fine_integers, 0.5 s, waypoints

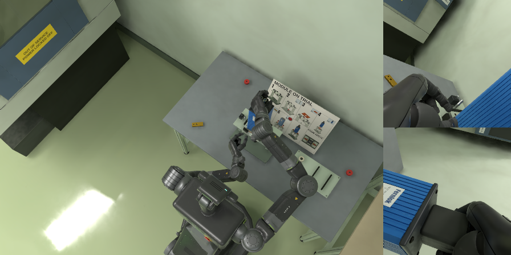R 580 93 517, 90 -10 -43, 12 99 3, 21, tips 15 28 123, 21 70 124, 4 58 122, -13 62 121, -28 65 109. L 437 119 277, 97 1 -24, 1 -100 -1, 3, tips 15 -33 124, 16 -60 125, 6 -44 74, -10 -40 66, -22 -39 59. Base. Camera -125 -210 2026, 23 31 -92, 62 -77 -10
57974,9331,51659,1442,20152,-493,2126,1459,2760,12273,2071,6994,12412,444,5778,12151,-1268,6224,12061,-2752,6540,10871,43727,11939,27744,-24657,-19,-19260,336,1533,-3346,12432,1577,-5962,12516,643,-4403,7433,-966,-4044,6569,-2151,-3939,5943,0,0,0

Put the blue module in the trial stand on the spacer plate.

57993,9376,51515,1464,20318,-634,4608,1468,1207,12396,2072,8491,12515,442,7710,12444,-1270,7705,12161,-2754,8071,10922,43741,12007,27732,-24645,-50,-19270,294,1531,-3331,12402,1569,-5998,12520,641,-4394,7433,-966,-4044,6577,-2135,-3941,5952,-6,-1,2
